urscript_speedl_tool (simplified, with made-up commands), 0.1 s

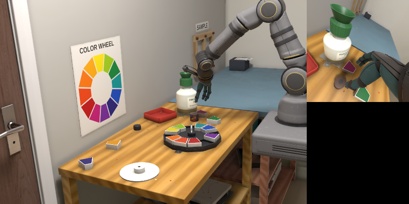R 182 457 1530, -30 95 6, 58 13 81, 59, tips 13 3 105, 18 75 105, 4 75 105. Base. Camera 552, -2 29 96, 100 6 0

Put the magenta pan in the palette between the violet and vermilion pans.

speedl(in_tool([-0.007, 0.072, 0.095, 0.09, -0.09, 0.00]), a=5)
rq_move(66)
set_thumb([0.000, 0.000, 0.000])
set_index([0.000, 0.000, 0.000])
set_middle([0.000, 0.000, 0.000])
set_base([0.000, 0.000, 0.00])
